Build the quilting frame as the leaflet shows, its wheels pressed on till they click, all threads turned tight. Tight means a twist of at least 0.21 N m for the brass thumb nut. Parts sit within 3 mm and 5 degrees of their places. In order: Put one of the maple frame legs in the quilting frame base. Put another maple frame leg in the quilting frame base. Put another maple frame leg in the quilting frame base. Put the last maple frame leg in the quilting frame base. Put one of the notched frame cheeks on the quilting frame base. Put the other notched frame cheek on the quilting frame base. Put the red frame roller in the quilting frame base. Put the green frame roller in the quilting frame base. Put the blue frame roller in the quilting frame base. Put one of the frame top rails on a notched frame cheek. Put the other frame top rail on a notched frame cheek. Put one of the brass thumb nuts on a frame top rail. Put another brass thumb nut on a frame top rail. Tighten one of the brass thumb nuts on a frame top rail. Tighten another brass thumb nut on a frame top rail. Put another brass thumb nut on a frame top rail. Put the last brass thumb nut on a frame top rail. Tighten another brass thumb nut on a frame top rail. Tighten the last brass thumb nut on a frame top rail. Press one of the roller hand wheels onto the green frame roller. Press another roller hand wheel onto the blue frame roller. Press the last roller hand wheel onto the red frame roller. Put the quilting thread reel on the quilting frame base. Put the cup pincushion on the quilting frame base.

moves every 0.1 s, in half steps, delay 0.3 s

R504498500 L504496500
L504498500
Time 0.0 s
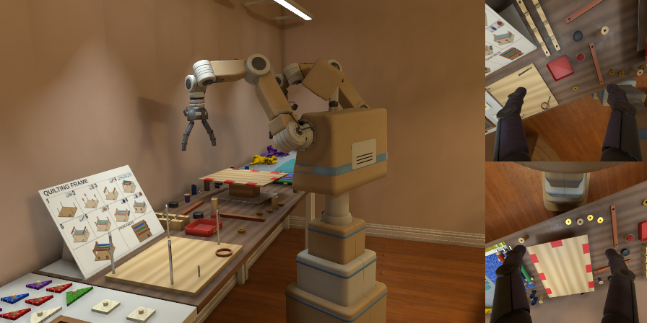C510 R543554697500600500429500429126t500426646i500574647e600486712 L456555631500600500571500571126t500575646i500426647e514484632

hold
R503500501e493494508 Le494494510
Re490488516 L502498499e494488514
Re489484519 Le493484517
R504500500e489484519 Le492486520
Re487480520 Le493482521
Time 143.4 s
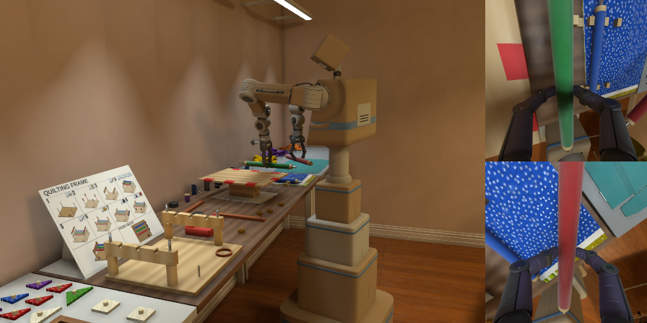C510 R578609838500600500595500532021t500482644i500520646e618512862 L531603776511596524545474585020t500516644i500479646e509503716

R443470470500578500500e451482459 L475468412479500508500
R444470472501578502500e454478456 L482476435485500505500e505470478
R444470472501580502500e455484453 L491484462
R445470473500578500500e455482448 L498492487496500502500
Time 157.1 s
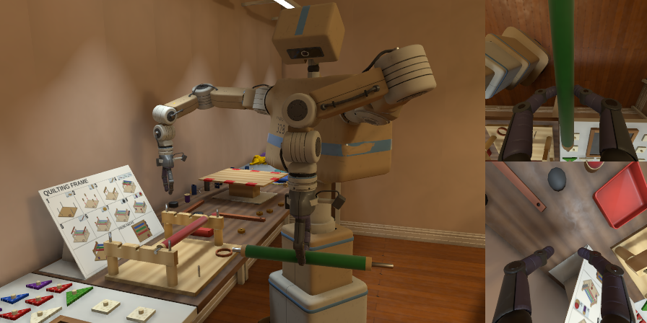C510 R420602644500600500542499409037t500472646i500527646e460508670 L530591446501600500475500403020t500518645i500480645e577498438

L526498448500424500500
L526496448500424500500e515502499
L526496448499422498500
L525496450499422498500
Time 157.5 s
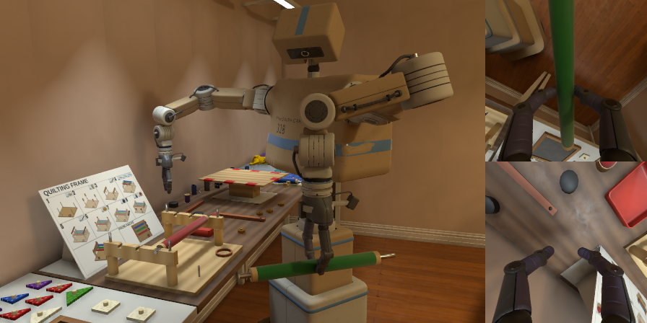C510 R418603650500600500538500408037t500472646i500527646e462510672 L535591435500600501530501405020t500518645i500480645e585501437

L526498452500422500500
L527498449498422501500
L528496448498422501500
L527496449499422498500
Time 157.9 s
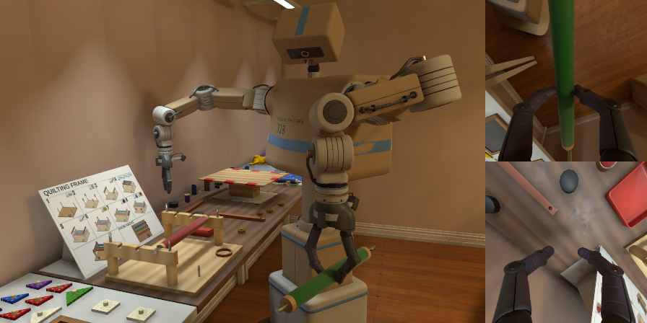C510 R418603650500600500538500408037t500472646i500527646e462510672 L540591424501600501577500436020t500518645i500480645e588502437

L527496449500422500500
R503498501 L525496450498424501500
L526496452498428501500e487500500
L521496456499434498500
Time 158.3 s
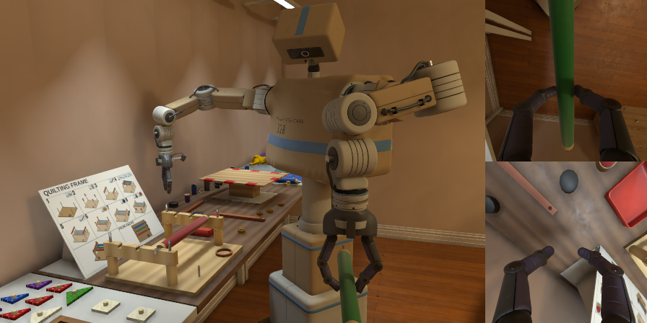C510 R418603650500600500538500408037t500472646i500527646e462510672 L546591413500600501599500487020t500518645i500480645e591505436

L516496468499450498500
L512498479498464501500
L506496490498482501500
hold
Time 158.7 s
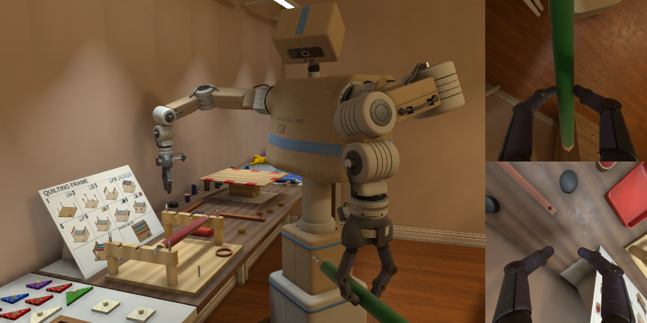C510 R418603650500600500538500408037t500472646i500527646e462510672 L550591403500600501593500537020t500518645i500480645e589505436

hold
hold
hold
hold
R502498499
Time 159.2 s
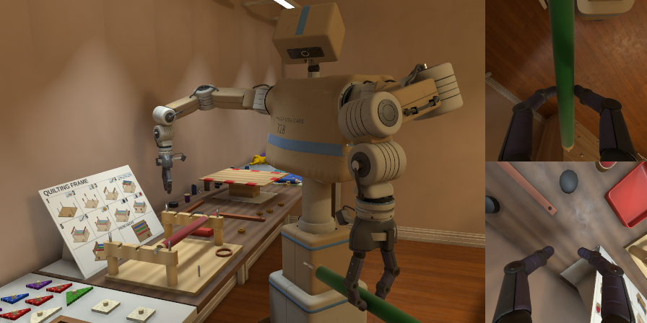C510 R418603650500600500538500408037t500472646i500527646e462510672 L551591401500600501588500548020t500518645i500480645e589506436

hold
R502498499
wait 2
B499498496
B496492485
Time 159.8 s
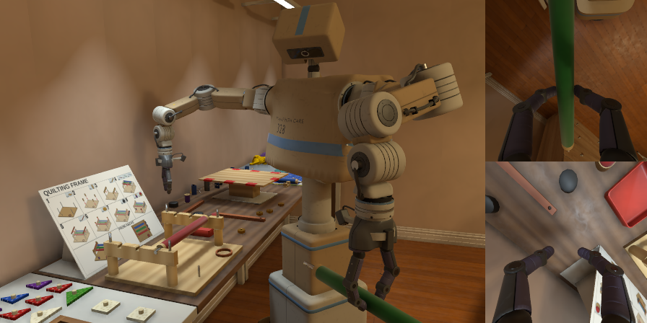C510 R418603649500600500538500408037t500472646i500527646e462510672 L551591401500600501588500547020t500518645i500480645e589506436

B491483470
B485474454
B481468442
B478463433
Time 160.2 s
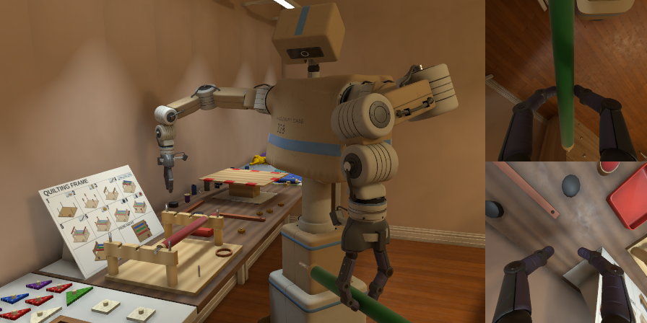C510 R420602655500600500536501407037t500472646i500527646e463510675 L547591403500600501589500545020t500518645i500480645e586506437

B477461428
B477461428
B477462429
Li500552458 B480466438
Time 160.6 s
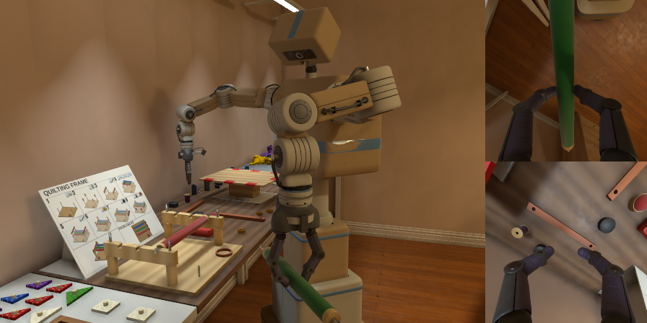C510 R438603695500600500519500402037t500472646i500527646e482510704 L519590425500600500596500529020t500518645i500480645e566506449

B484472449
B489479463
B494489481
L501502493 B498494489
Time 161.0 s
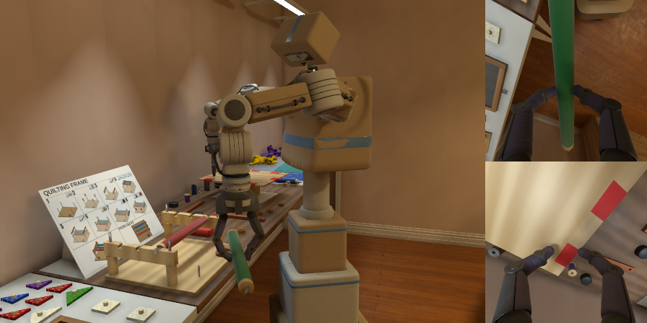C510 R465603733500600500500500400037t500472646i500527646e511510734 L493590453500600500599500510020t500518645i500480645e543506468

B500490484
B499480469
B498470454
B497461440
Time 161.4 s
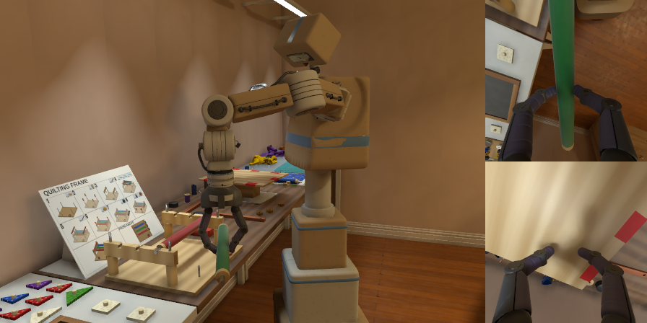C510 R474602743500600500494500400037t500472646i500527646e522510744 L485591462500600501600500504020t500518645i500480645e535506477

B496456433
B495452426
B495453427
B496457432
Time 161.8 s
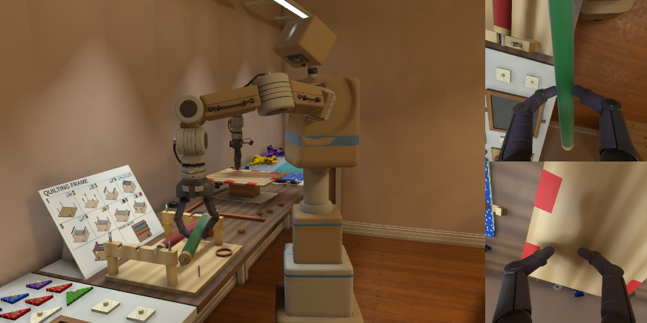C510 R495603769500600500480500402038t500472646i500527646e540510760 L465591489500600501599500490020t500518645i500480645e520506493

B497462441
B498469452
B498479468
R499494494 B499490484
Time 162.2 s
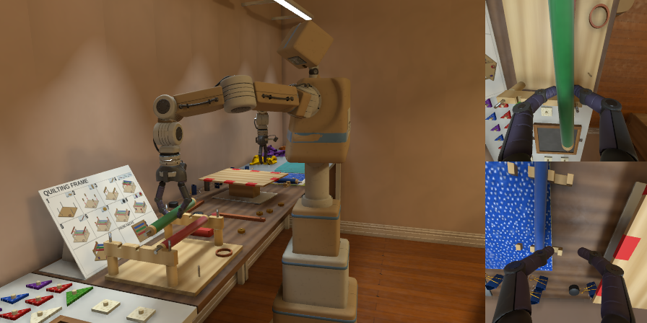C510 R530603800500600500460500408038t500472646i500527646e573510783 L445591532500600500595500470020t500518645i500480645e498506525

hold
hold
hold
hold
